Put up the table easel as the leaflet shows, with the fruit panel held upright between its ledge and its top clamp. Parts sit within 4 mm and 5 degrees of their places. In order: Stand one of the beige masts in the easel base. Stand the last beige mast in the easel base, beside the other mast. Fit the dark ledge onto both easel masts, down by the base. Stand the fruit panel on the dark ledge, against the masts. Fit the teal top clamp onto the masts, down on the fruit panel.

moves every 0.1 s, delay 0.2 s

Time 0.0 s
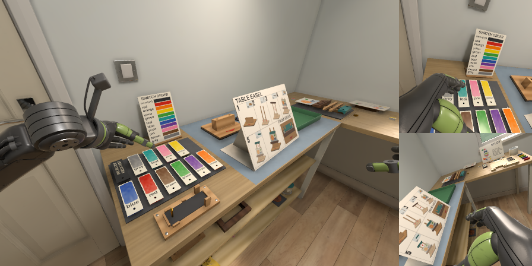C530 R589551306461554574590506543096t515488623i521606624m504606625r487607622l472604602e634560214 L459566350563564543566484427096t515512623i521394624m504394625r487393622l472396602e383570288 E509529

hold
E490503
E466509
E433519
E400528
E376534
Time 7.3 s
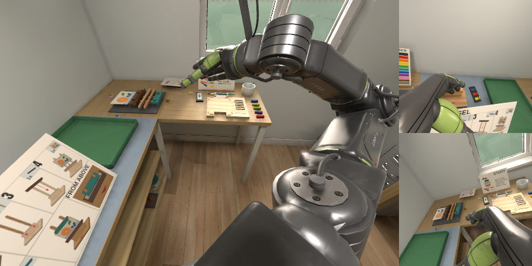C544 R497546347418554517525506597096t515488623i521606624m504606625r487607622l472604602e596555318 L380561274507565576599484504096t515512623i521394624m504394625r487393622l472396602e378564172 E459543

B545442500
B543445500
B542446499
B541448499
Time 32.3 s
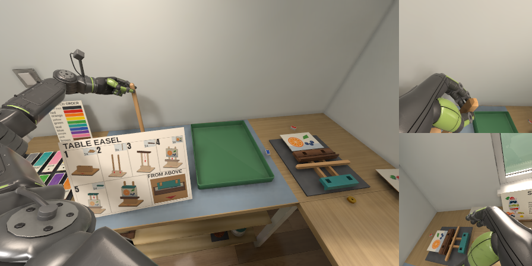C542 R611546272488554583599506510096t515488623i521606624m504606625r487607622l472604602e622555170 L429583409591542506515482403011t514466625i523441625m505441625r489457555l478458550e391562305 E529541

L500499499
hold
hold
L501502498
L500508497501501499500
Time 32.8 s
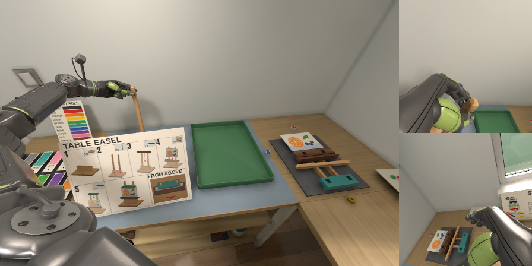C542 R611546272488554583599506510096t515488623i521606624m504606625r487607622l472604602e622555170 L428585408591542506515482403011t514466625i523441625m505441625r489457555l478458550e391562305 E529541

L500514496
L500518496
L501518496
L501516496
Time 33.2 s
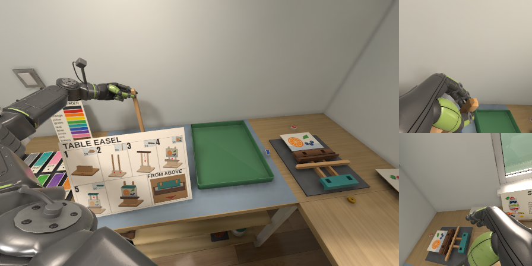C542 R611546272488554583599506510096t515488623i521606624m504606625r487607622l472604602e622555170 L428590407591541506514483402011t514466625i523441625m505441625r489457555l478458550e390563305 E529541

L501512497
L501509497
L501505498t501476491i498511495
hold
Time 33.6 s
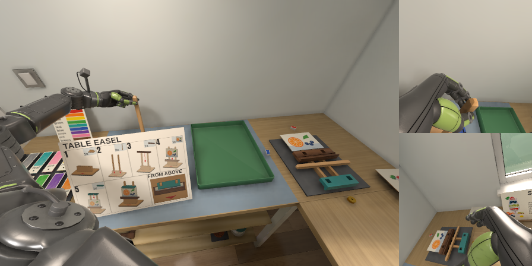C542 R611546272488554583599506510096t515488623i521606624m504606625r487607622l472604602e622555170 L428596406591541506514483402011t514466625i523441625m505441625r489457555l478458550e390563304 E529541

hold
hold
L501501499t500485496i499507498m501509496
Lt500497500i500501500m500502500
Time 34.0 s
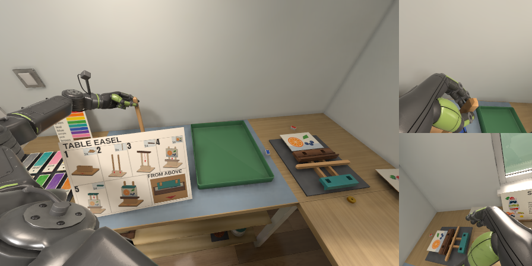C542 R611546272488554583599506510096t515488623i521606624m504606625r487607622l472604602e622555170 L428597406591541506514483402012t515467625i523441625m506441625r489457555l478458550e390563304 E529541

Lt500502500i500498500m500498500
Lt500503500i500496500m499496500
Lt500504499i500495500m499495499
hold
Li500499500m500498500r500501502l500501501
Li501500500m501499501r500502506l501502505
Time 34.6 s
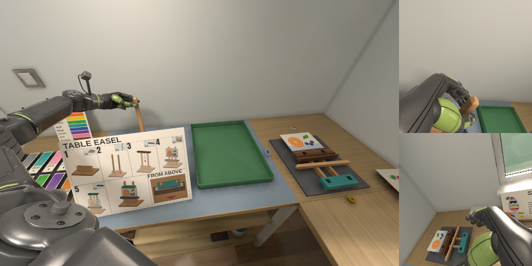C542 R611546272488554583599506510096t515488623i521606624m504606625r487607622l472604602e622555170 L428598406591541506514483402021t514472624i523435625m504436624r489457555l478458550e390563304 E529541

Li501500500m502499501r500502504l501502504
L500498499r501503504l501502506
L497496499i500499500r501502504
L489493498l501501504
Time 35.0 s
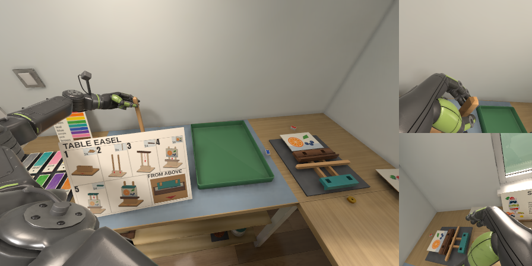C542 R611546272488554583599506510096t515488623i521606624m504606625r487607622l472604602e622555170 L428598406591541506514483402022t514472624i524436625m506435625r490459560l478460555e390563304 E529541

L482490498r500500502
L479488497r500500502
L480488498501501501500l500500501
L485488499502503502500
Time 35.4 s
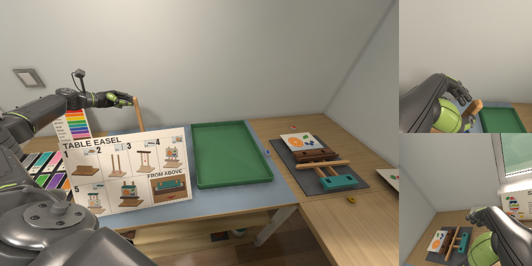C542 R611546272488554583599506510096t515488623i521606624m504606625r487607622l472604602e622555170 L421594406591541506514483402023t514472624i524435625m506435625r491461564l479461559e390563304 E529541

L490486500503506504500r499499501
L494481500505508506500
L497475500506510507500
L503472497507511507500
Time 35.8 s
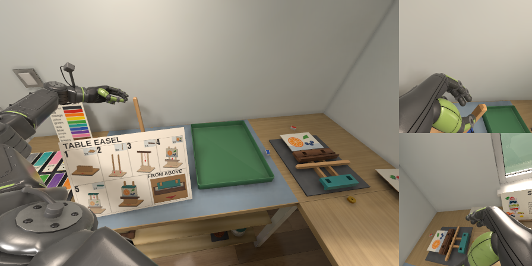C542 R611546272488554583599506510096t515488623i521606624m504606625r487607622l472604602e622555170 L416588406588547500506489401023t514472624i524435625m506435625r490460566l479461560e393565308 E529541

L509471495508512508500
L514471493508513509500
L519472492508513509500
L521473492508513509500
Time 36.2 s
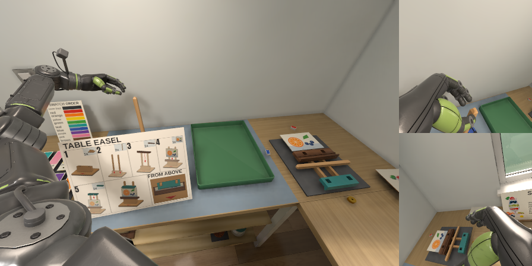C542 R611546272488554583599506510096t515488623i521606624m504606625r487607622l472604602e622555170 L419578404583556491490499401023t514472624i524435625m506435625r490460566l479461560e398564313 E529541

L520474494507513508500
L517476497506512507500
L514479499505510506500
L510483500504508504500
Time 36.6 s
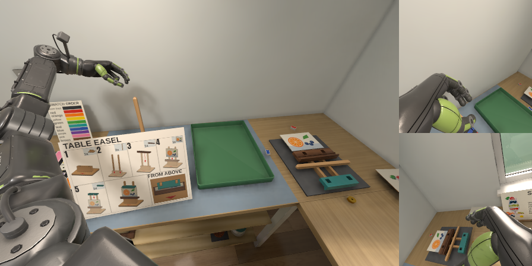C542 R611546272488554583599506510096t515488623i521606624m504606625r487607622l472604602e622555170 L427568402573566483471507404023t514472624i524435625m506435625r490460566l479461560e403560319 E529541

L506488499502505503500
hold
L501497498501501500500
hold
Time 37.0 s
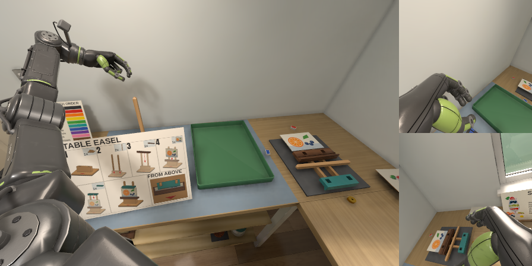C542 R611546272488554583599506510096t515488623i521606624m504606625r487607622l472604602e622555170 L429563402568570479463508407023t514472624i524435625m506435625r490460566l479461560e408556322 E529541

L500499499500500500500
L500499499
hold
B501500498
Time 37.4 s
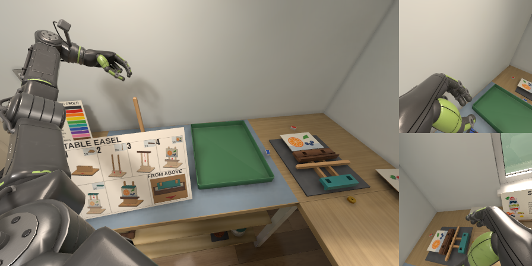C542 R611546272488554583599506510096t515488623i521606624m504606625r487607622l472604602e622555170 L429563402568570479463509407023t514472624i524435625m506435625r490460566l479461560e408556323 E529541

B503498490
B506495477
B510491463
B514489450
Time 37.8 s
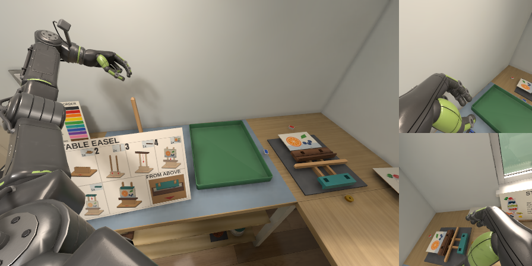C542 R611546272489554583599506510096t515488623i521606624m504606625r487607622l472604602e623555170 L429563402568570479463509407023t514472624i524435625m506435625r490460566l479461560e409556323 E529541

B517486440
B519484432
B520483427
B520483425
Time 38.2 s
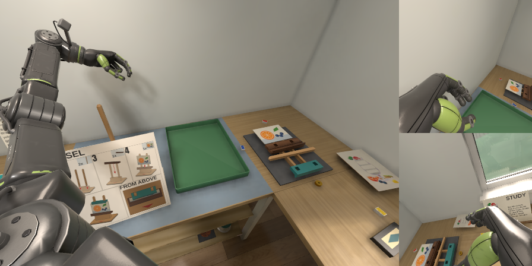C542 R611546272488554583599506510096t515488623i521606624m504606625r487607622l472604602e622555169 L430563402568570479463509407023t514472624i524435625m506435625r490460566l479461560e408556322 E529541

B520483425
B520483427
B519484432
B516486440
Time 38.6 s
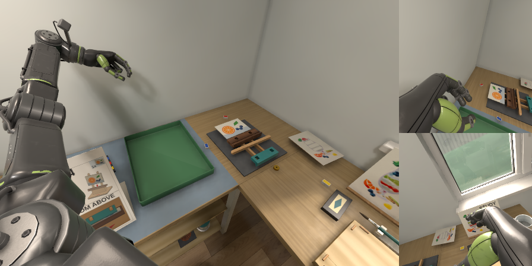C542 R611546272488554583599506510096t515488623i521606624m504606625r487607622l472604602e622555169 L429563402568570479463509408023t514472624i524435625m506435625r490460566l479461560e408556322 E529541

B513489450
B511492462
B507495475
B503497489
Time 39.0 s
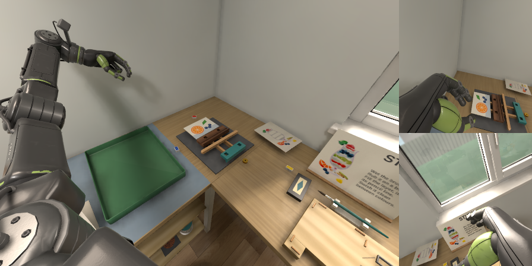C542 R610546272488554583599506510096t515488623i521606624m504606625r487607622l472604602e621555169 L429563402568570479463509408023t514472624i524435625m506435625r490460566l479461560e407556322 E529541

hold
hold
hold
hold
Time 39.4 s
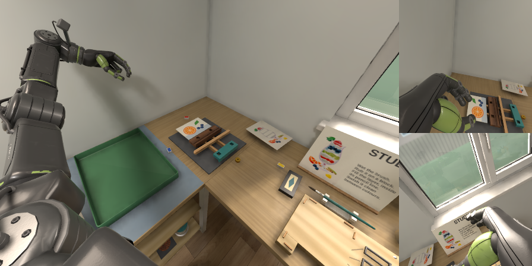C542 R611546272488554583599506510096t515488623i521606624m504606625r487607622l472604602e622555169 L429563402568570479463509407023t514472624i524435625m506435625r490460566l479461560e408556323 E529541

hold
hold
hold
hold
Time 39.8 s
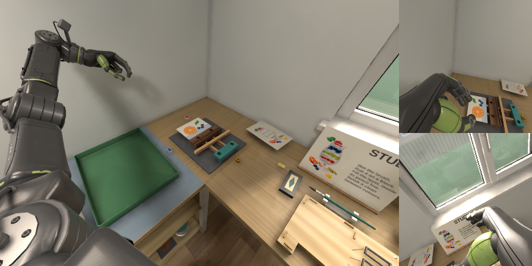C542 R611546272488554583599506510096t515488623i521606624m504606625r487607622l472604602e622555170 L429563402568570479463509407023t514472624i524435625m506435625r490460566l479461560e408556323 E529541

L505503498502503501500
L511508498505506501500
L517512497507510502500
L519515497509512503500
L522517497511514503500
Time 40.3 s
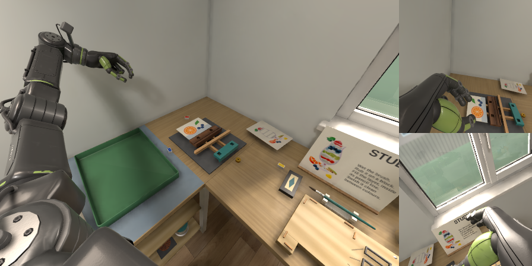C542 R611546272488554583599506510096t515488623i521606624m504606625r487607622l472604602e622555170 L432566402566572479457512410023t514472624i524435625m506435625r490460566l479461560e408558323 E529541

L522517496512515502500
L523517496512515502500
L523518496512515503500
L522519495512515503500
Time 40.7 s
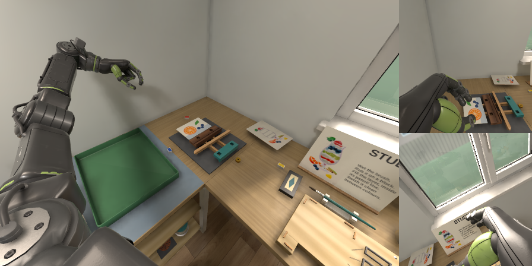C542 R611546272488554583599506510096t515488623i521606624m504606625r487607622l472604602e622555170 L442575400558579478437525427023t514472624i524435625m506435625r490460566l479461560e410563324 E529541

L522519495512515502500
L523519494511515502500
L523520494512515502500
L523521493512515502500
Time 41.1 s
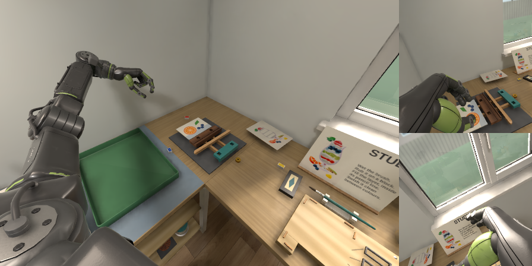C542 R611546272488554583599506510096t515488623i521606624m504606625r487607622l472604602e622555170 L451584399550584480422534448023t514472624i524435625m506435625r490460566l479461560e414567326 E529541

L523521493512515502500
L524522492512515502500
L524522492512514502500
L524522492512514502500
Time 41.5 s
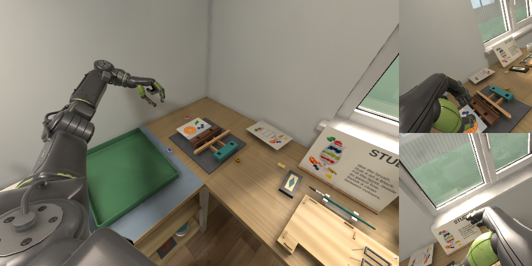C542 R611546272488554583599506510096t515488623i521606624m504606625r487607622l472604602e622555170 L461594396544589485412539473023t514472624i524435625m506435625r490460566l479461560e417573327 E529541

L523522491512515503500e506507501
L524523490513515503500
L523523490513514502500
L523523490512514502500
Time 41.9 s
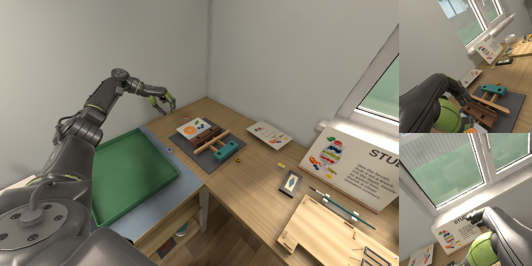C542 R611546272488554583599506510096t515488623i521606624m504606625r487607622l472604602e622555170 L470603393538592491408538497023t514472624i524435625m506435625r490460566l479461560e419577328 E529541

L523523490512515502500
L523523489512515502500
L523523488512514502500
L522523488513514503500
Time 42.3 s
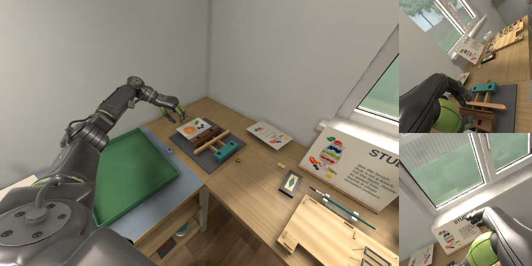C542 R611546272488554583599506510096t515488623i521606624m504606625r487607622l472604602e622555170 L479613390535594500409534524023t514472624i524435625m506435625r490460566l479461560e423582328 E529541

L521523488513515503500
L520522488512515503500
L519522488512514503500
L518523489512514503500
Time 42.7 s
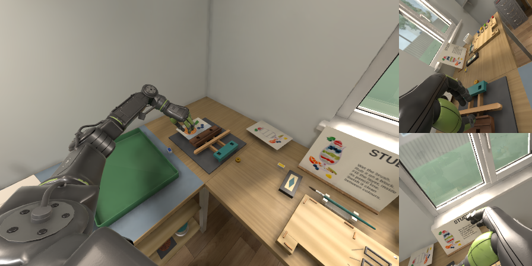C542 R611546272488554583599506510096t515488623i521606624m504606625r487607622l472604602e621555170 L489624385532594511416524549023t514472624i524435625m506435625r490460566l479461560e426587328 E529541

L516523490512514503500
L513521492511513503500
L509519494510511503500
L506515497507509502500
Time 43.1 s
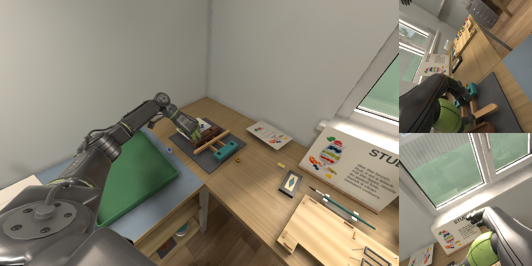C542 R611546272488554583599506510096t515488623i521606624m504606625r487607622l472604602e621555170 L497635381532592521429508570023t514472624i524435625m506435625r490460566l479461560e429590327 E529541

L504512498505506501500
L501506499503503501500
L500501499
hold
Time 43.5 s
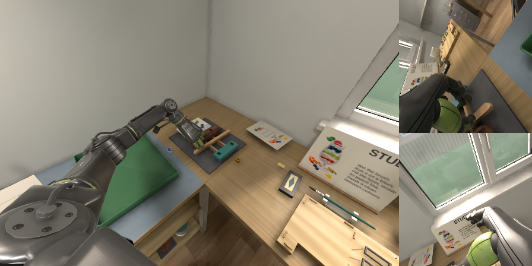C542 R611546272488554583599506510096t515488623i521606624m504606625r487607622l472604602e621555170 L499641380532591526436501577023t514472624i524435625m506435625r490460566l479461560e431592327 E529541

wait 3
L499499500
hold
hold
L499499499
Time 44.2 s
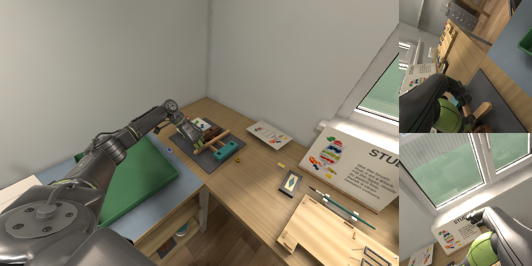C542 R611546272488554583599506510096t515488623i521606624m504606625r487607622l472604602e621555170 L499641381532591526436500577023t514472624i524435625m506435625r490460566l479461560e431592327 E529541

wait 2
L500506501
L501514502e507501502
L503519503
L503519503
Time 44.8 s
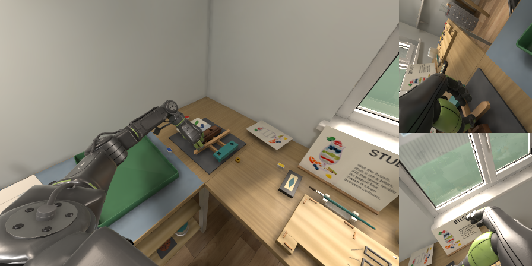C542 R611546272488554583599506510096t515488623i521606624m504606625r487607622l472604602e621555170 L499645381532591526436500577023t514472624i524435625m506435625r490460566l479461560e432593327 E529541

L503518502
L502513501
L501506500
hold
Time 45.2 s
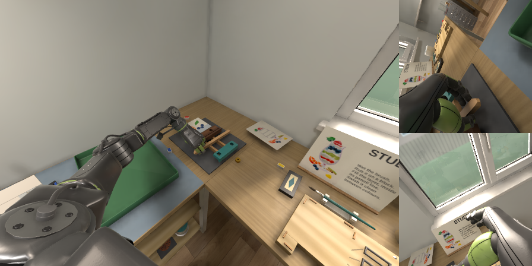C542 R611547272488554583599506510096t515488623i521606624m504606625r487607622l472604602e621555169 L500652382532591526436500577023t514472624i524435625m506435625r490460566l479461560e437595327 E529541

hold
L499499500
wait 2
Lt500495500i500504500m500505500
hold
Lm500505500
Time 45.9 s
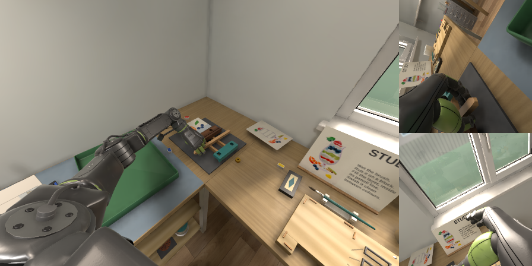C542 R611546272488554583599506510096t515488623i521606624m504606625r487607622l472604602e621555169 L500652382532591526436500577023t514472624i524435625m506435625r490460566l479461560e437595327 E529541

L499499499t500495500i500504500m500506500
Lt501500500m500501500
Li500504500
Lt501494498i500501499m500504498
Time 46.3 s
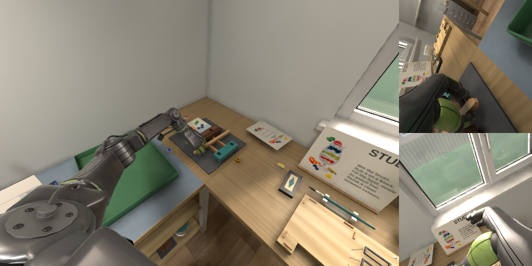C542 R611547272488554583599506510096t515488623i521606624m504606625r487607622l472604602e621555169 L500652382532591526436500577014t515468625i524439625m506440626r490460566l479461560e437595327 E529541

Lt501483495i499505498m500509496r500500498l500499498
Lt502474491i498509497m499513495r500500497l501500497
Lt503473490i498511496m499514494
L499498499r500500497l501499497
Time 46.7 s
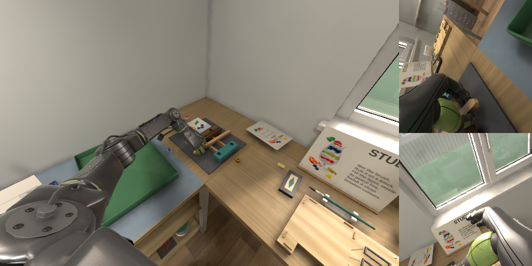C542 R611547272488554583599506510096t515488623i521606624m504606625r487607622l472604602e621555169 L500652382532591526436500577011t515467624i524440625m507441626r490460564l479461558e437595327 E529541

L499492500m499514493r500500497l501499497
L499485500i498511496
L500481499500500499500r500499497l500500498
L500482498
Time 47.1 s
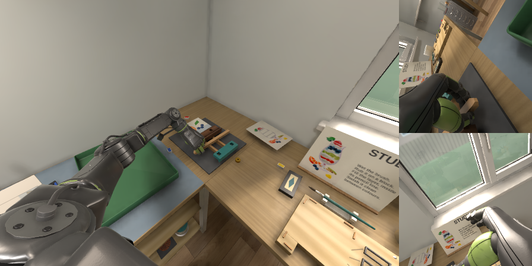C542 R611547272488554583599506510096t515488623i521606624m504606625r487607622l472604602e621555169 L500650382531591526436500577011t515466624i523441625m506441626r490460561l479460555e436594328 E529541

L500488499r500499497l500500498
hold
hold
L499499499t502475490r500499499l500499499
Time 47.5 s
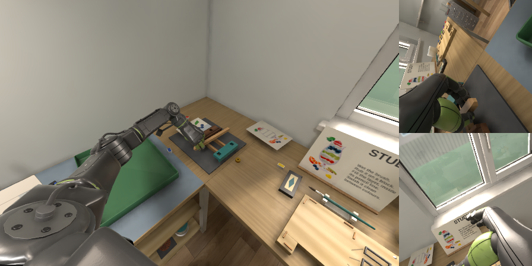C542 R611546272488554583599506510096t515488623i521606624m504606625r487607622l472604602e621555169 L500645382532591526436501577011t515466624i523441625m506441626r490459558l479460553e435593328 E529541

L499497499
L499490499
L499481499r500499499l500499499
L499477499498497499500
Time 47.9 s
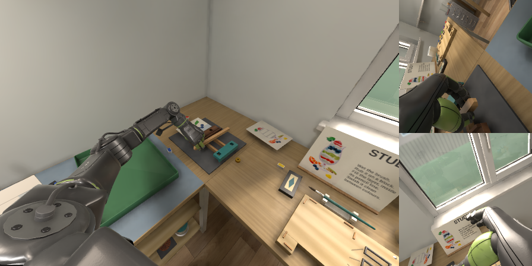C542 R611547272488554583599506510096t515488623i521606624m504606625r487607622l472604602e621555169 L500644382532591526436501577011t515466624i523441625m506441626r490458557l478459552e434592328 E529541

L499476500495494497500
L498475501492490496500
L497473501490488496500
L496472501489487495500
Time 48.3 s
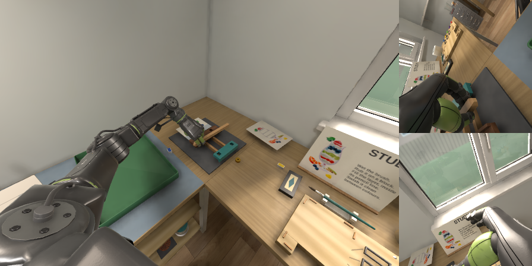C542 R611546272488554583599506510096t515488623i521606624m504606625r487607622l472604602e621555169 L500634383533592522430508571011t515466624i523441625m506441626r490458556l478458551e432590329 E529541

L495472502488487495500e492492501
L493474503488487495500e492492501
L492474504488487495500e493493500
L491474505488487496500
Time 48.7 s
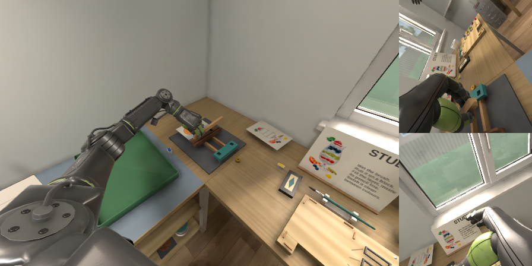C542 R611546272488554583599506510096t515488623i521606624m504606625r487607622l472604602e621555170 L499623383535593514420522556011t515466624i523441625m506441626r490458556l478458551e429587329 E529541

L491475505487487496500
L491475505487487496500
L490475506488486496500
L489475506488486496500
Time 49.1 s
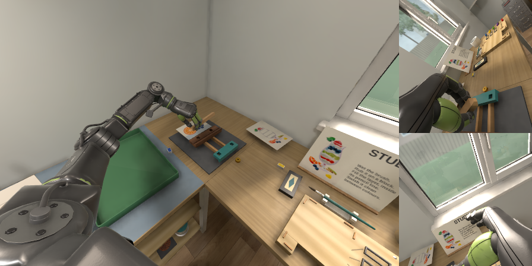C542 R611546272488554583599506510096t515488623i521606624m504606625r487607622l472604602e621555169 L495613385538592503413535534011t515466624i523441625m506441626r490458556l478458551e426584329 E529541

L489475506488487495500t501475490m500514493r499499500
L488475506488487495500
L488476506488487496500
L488476506488487496500
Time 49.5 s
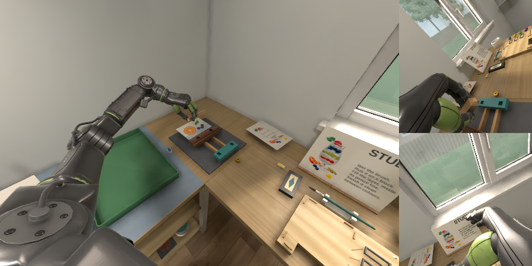C542 R611546272488554583599506510096t515488623i521606624m504606625r487607622l472604602e621555169 L491602389545589494411545505011t515466624i523441625m507441626r490457556l478458551e423582328 E529541

L488476506488487496500
L488476506488487496500
L487476506488487496500
L487477506488487496500e488490496
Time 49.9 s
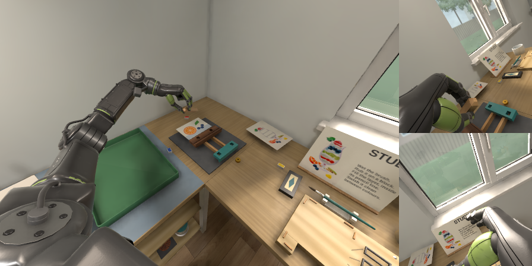C542 R611546272488554583599506510096t515488623i521606624m504606625r487607622l472604602e621555169 L486592392552585487415549479011t515466624i523441625m507441626r489457556l478458551e419579327 E529541

L487477506488486496500
L487478505488486496500
L487478505488487496500
L487479505488487496500
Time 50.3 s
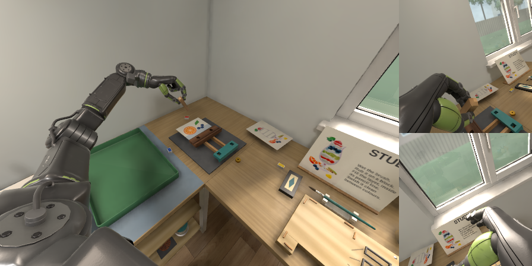C542 R611546272488554583599506510096t515488623i521606624m504606625r487607622l472604602e621555169 L481582395559579483425547454011t515466624i523441625m507441626r489457556l478458551e414575325 E529541

L487479504488487496500
L486480503488487496500
L486480503488486496500
L487481503488486496500
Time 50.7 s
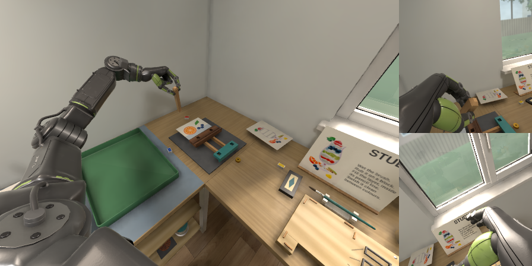C542 R611546272488554583599506510096t515488623i521606624m504606625r487607622l472604602e621555170 L475573397567572482438540432011t515466624i523441625m507441626r489457556l478458551e409572322 E529541

L487482503488487496500
L486483502488487496500
L486483501488486496500
L486483500488486495500
